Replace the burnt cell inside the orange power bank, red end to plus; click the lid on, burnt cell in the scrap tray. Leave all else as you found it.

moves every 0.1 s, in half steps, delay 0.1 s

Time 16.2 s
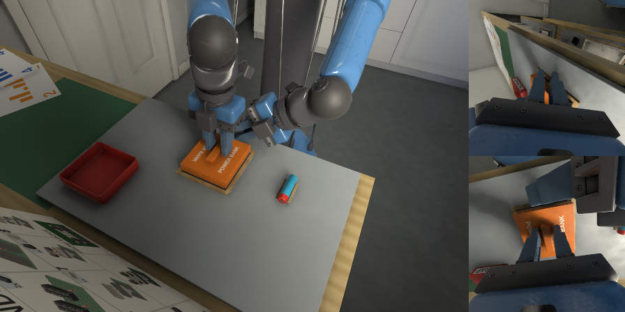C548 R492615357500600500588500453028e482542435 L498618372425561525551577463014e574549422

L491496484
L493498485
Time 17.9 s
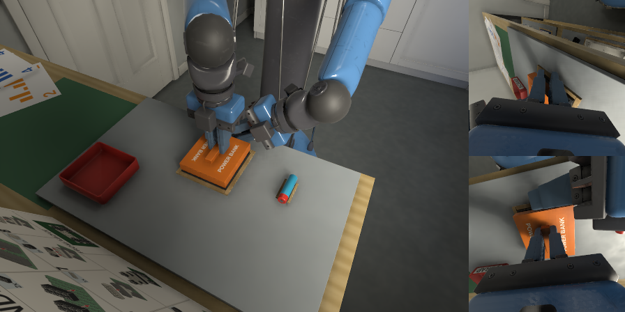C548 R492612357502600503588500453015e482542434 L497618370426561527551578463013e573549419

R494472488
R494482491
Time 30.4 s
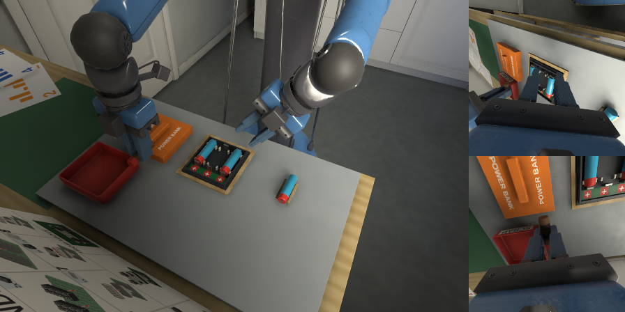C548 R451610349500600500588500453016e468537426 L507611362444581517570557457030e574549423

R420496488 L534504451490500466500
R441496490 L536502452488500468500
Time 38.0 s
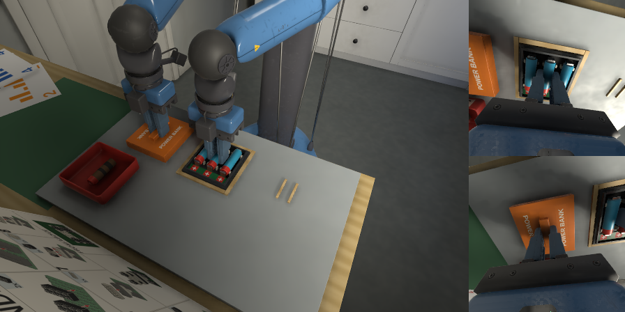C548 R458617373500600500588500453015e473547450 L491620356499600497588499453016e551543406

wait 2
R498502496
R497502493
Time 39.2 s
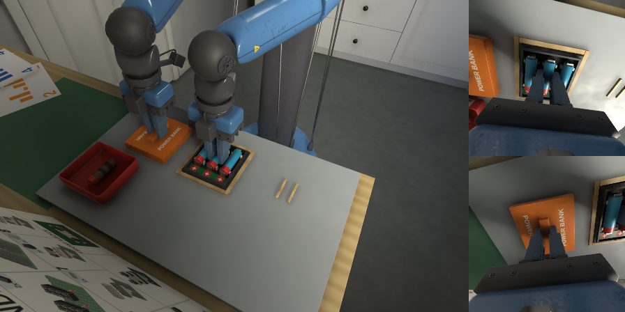C548 R457617372500600500588500453015e473547449 L491620356500600498588499453016e551543406

hold
L500498500
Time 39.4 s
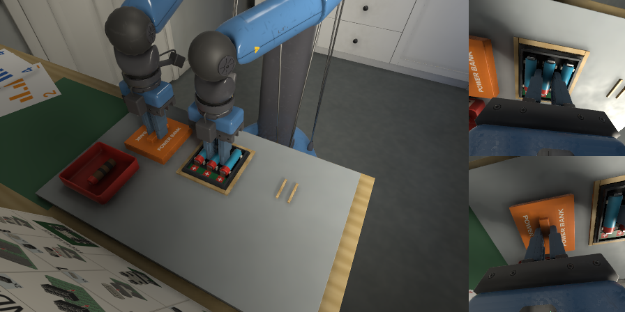C548 R457617372500600500588500453015e473547449 L491621356500600498588499453021e552543407

L500480500
R502496501 L503462500
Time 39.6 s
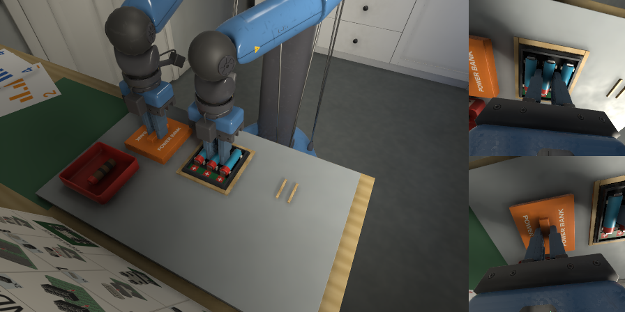C548 R457617372500600500588500453015e473547449 L491620356500600498588499453021e552543407

R502474501 L515452493
R508452496 L532452486500500500540
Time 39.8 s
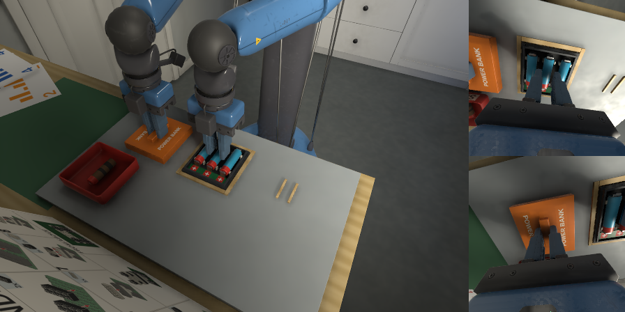C548 R457616372500600500588500453015e473547449 L492615356499600498588500453021e552544407

R537458482 L557466471500500500540
R566474465 L579482460501500498540
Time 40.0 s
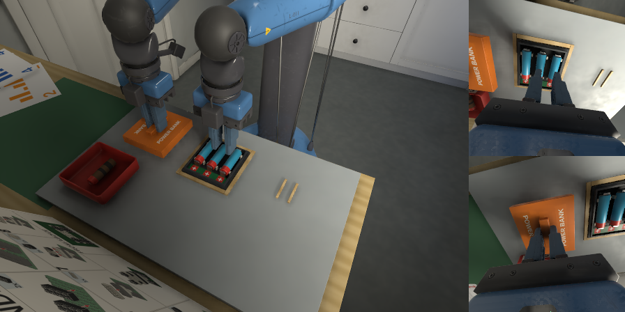C548 R459610371500600500588500453015e474547450 L496610353499600498588500453021e555544408

R581488457 L587488456501500498540
R588496451 L588490454500500500540
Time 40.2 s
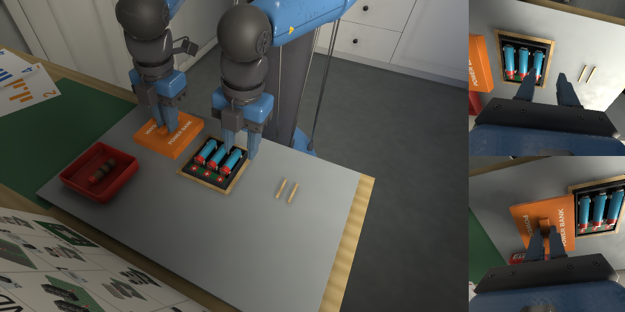C548 R467608366500600500588500453015e475546447 L505608349500600498588500453047e559545408

R586500453 L585490455500500500540
R583502458 L580490458
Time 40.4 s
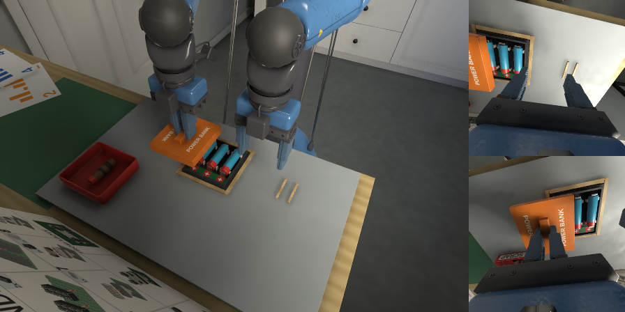C548 R477608361500600500588500453015e477545442 L515607343499600498588500453076e562546409

R564506467 L566490465
R543508476 L549494475
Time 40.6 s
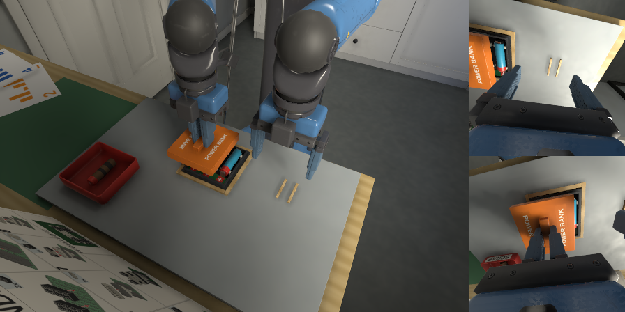C548 R486609356500600500588500453015e480543437 L524606339499600499588500453094e565546408

R521506490 L526496487
hold
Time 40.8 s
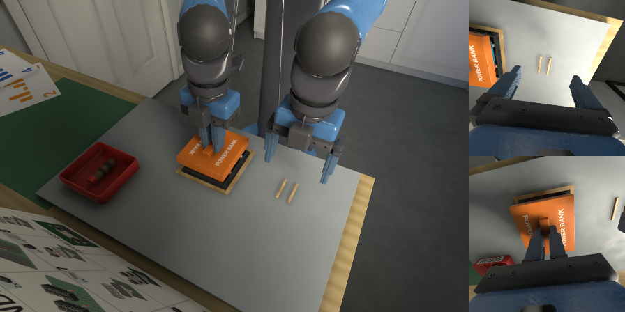C548 R490610354500600500588500453015e481542433 L529605336499600499588500453094e566547408

R499500502
hold
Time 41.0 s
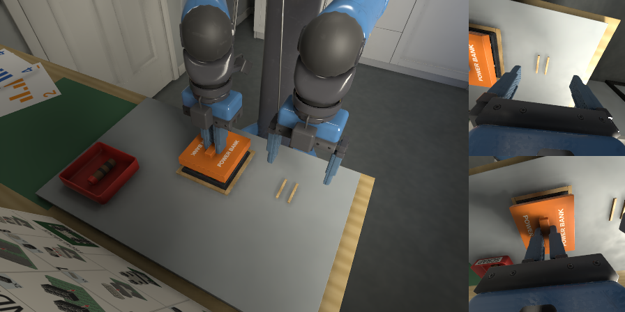C548 R490610354500600500588500453015e482541433 L529605336499600498588500453094e566547408

hold
hold
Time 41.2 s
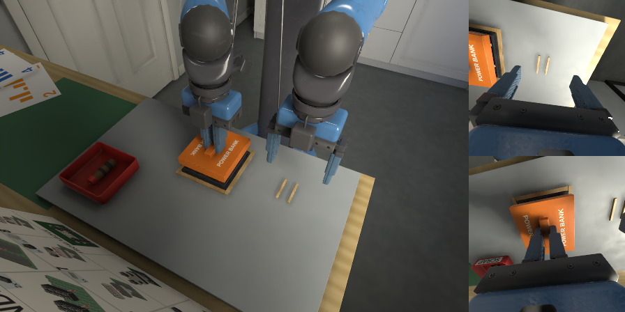C548 R490610354500600500588500453015e481541433 L529605336500600498588500453094e566547408

R502498501
R502498504
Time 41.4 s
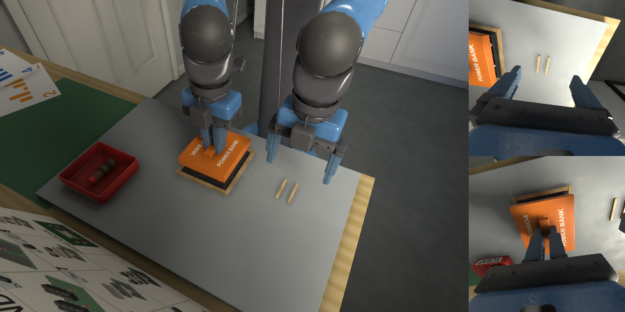C548 R490610354500600500588500453015e481541433 L529605336500600498588500453094e566546408

hold
hold
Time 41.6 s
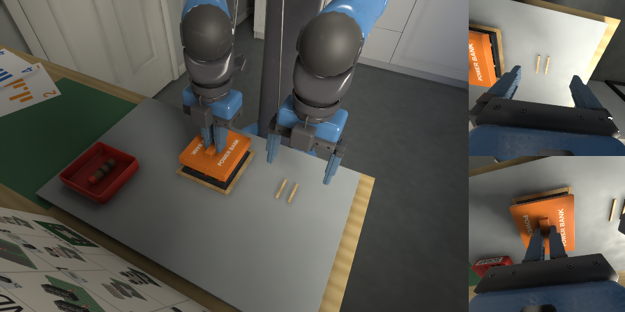C548 R490610354500600500588500453015e482542433 L529605336500600498588500453094e566546408

hold
R501510498
R501522498
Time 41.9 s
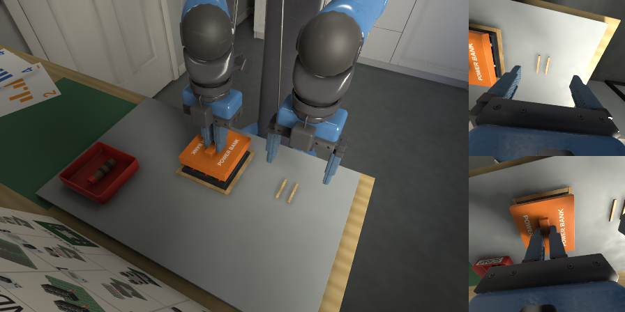C548 R490610355500600500588500453015e482542433 L529605336500600498588500453094e566546408

R500524500
R500522500
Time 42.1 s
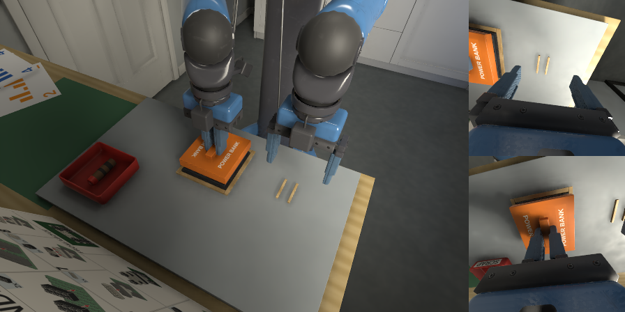C548 R490612354500600500588500453015e482541433 L529605336500600498588500453094e566546408

R499520502
R500520500
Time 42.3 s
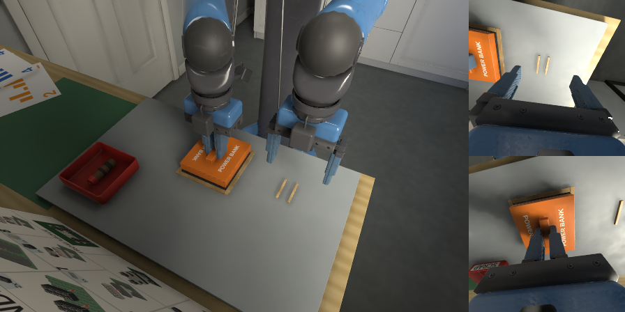C548 R490615354500600500588500453015e482541432 L529605336500600498588500453094e566546408

R500528503
R500536503
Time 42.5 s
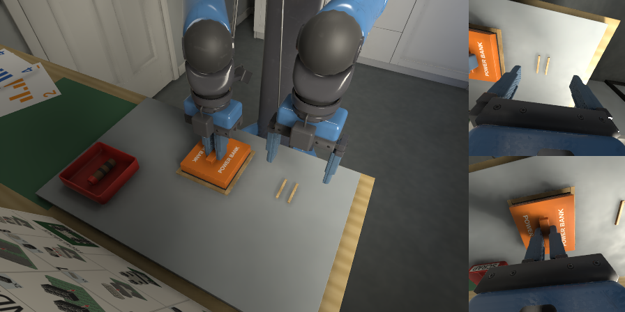C548 R490615354500600500588500453015e482541432 L529605336500600498588499453094e566546408

R499538502 L499504494
hold
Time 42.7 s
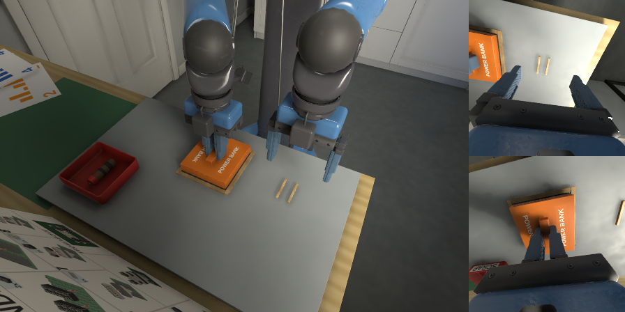C548 R490615354500600500588500453015e482540431 L529604337500600498588499453094e566546408

hold
R500536503503500500500
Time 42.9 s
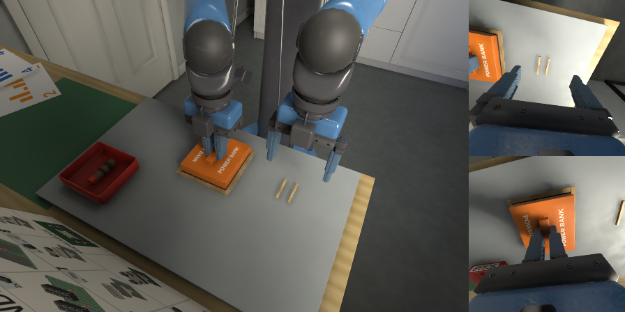C548 R490615354500600499588500453015e482540431 L529605337500600498588499453094e566546408

hold
hold
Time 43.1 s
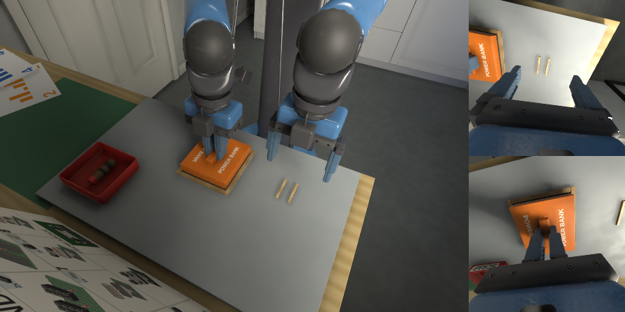C548 R490615354500600500588500453015e482540431 L529605337500600498588499453094e566546408

R500528503
R500518503
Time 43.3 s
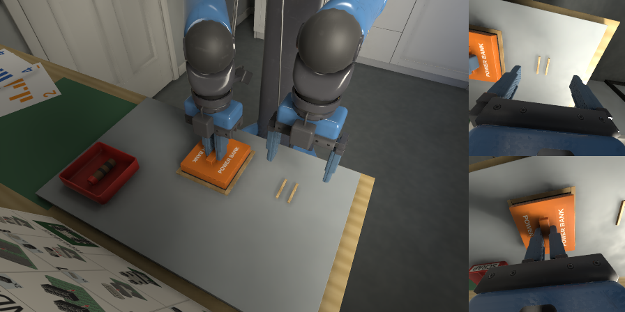C548 R490615354500600500588500453015e482540431 L529605337500600498588499453094e566546408

R500510503
R502504501501500498513
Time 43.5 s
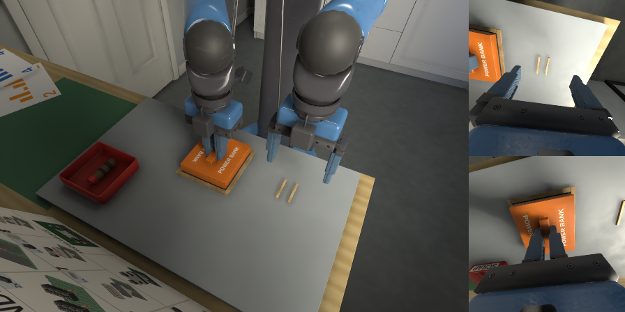C548 R490615354500600500588500453015e482541432 L529605336500600498588499453094e566547408

R502502501
hold
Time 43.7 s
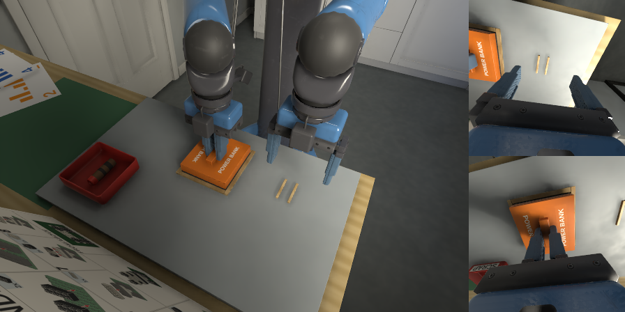C548 R490615354500600500588500453015e482541432 L529605336500600498588500453094e566547408

hold
R500496500
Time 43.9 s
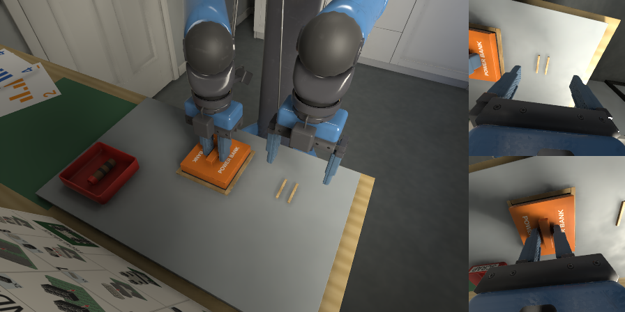C548 R490616354500600500588500453028e482541432 L529605336500600498588500453094e566547408

R500478500
R499458502500500500540
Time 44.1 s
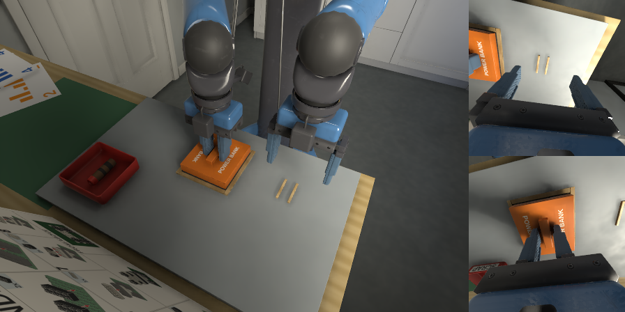C548 R490615354500600500588500453028e482541432 L529605336500600498588500453094e566547408

R499442502500500500540
R500432500502500501540
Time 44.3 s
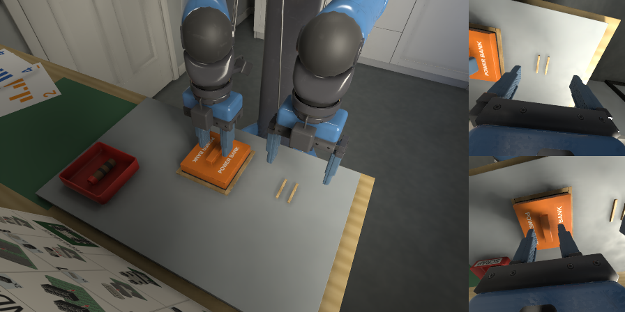C548 R490609354500600500588500453049e482541433 L529605336500600498588500453094e566547408

R500440500502500501538
R500454500
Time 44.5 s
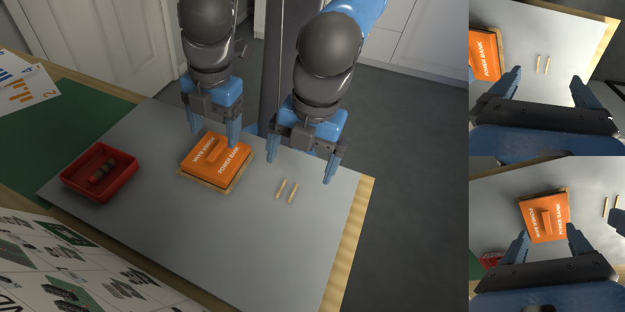C548 R490601354500600500588500453078e482542434 L529605336500600498588500453094e566546408

R500476500
hold
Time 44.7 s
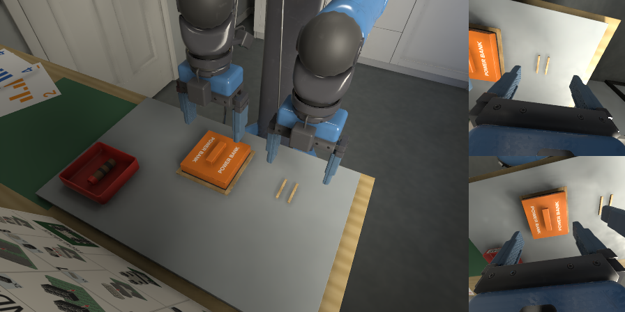C548 R490597354500600500588500453094e482542434 L529605336500600498588500453094e566546408

hold
hold
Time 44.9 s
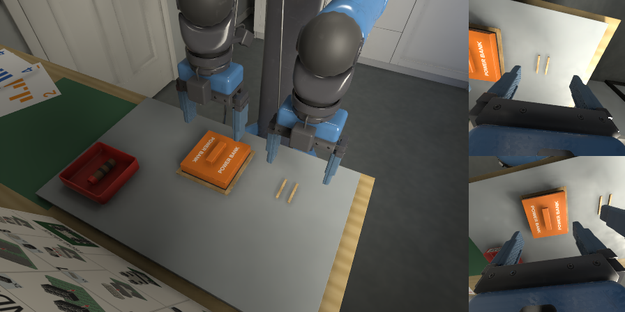C548 R490597354500600501588500453094e482542433 L529605336500600498588500453094e566546408

hold
hold
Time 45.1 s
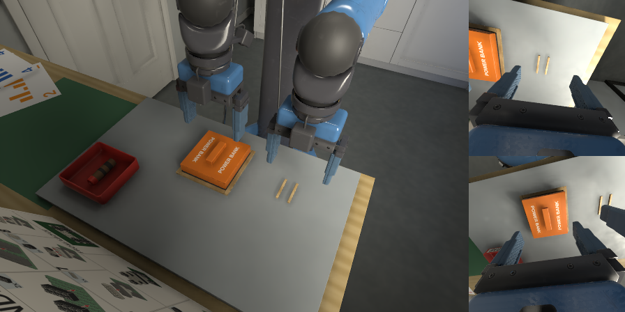C548 R490597354500600501588501453094e482541433 L529605336500600498588500453094e566546408

hold
hold
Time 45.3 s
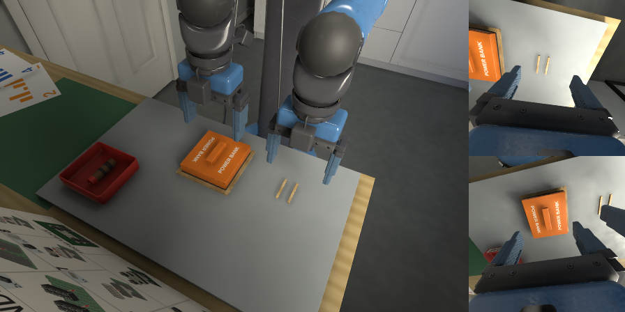C548 R490597354500600501588501453094e482541433 L529605336500600498588500453094e566546408

hold
hold
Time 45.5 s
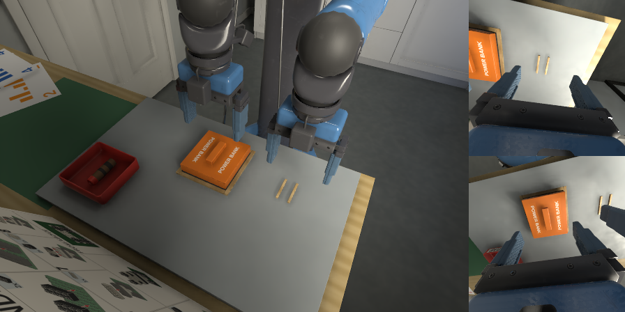C548 R490597354500600501588501453094e482541433 L529605336500600498588500453094e566546408

done
